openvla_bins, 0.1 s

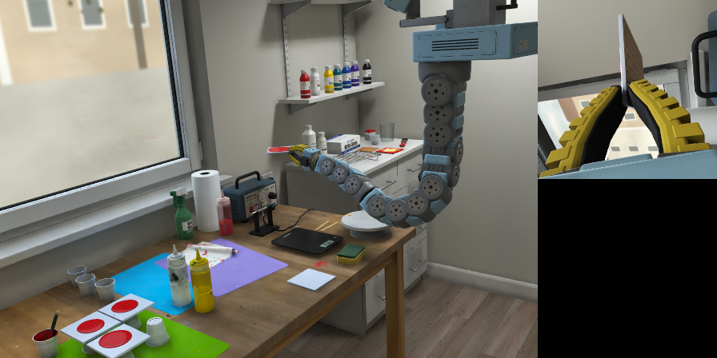R 90 -111 2047, -67 -32 67, -4 92 39, 4. Base. Camera 716, -8 -96 -26

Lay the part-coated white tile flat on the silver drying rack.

128 128 128 128 128 128 0 130 115 116
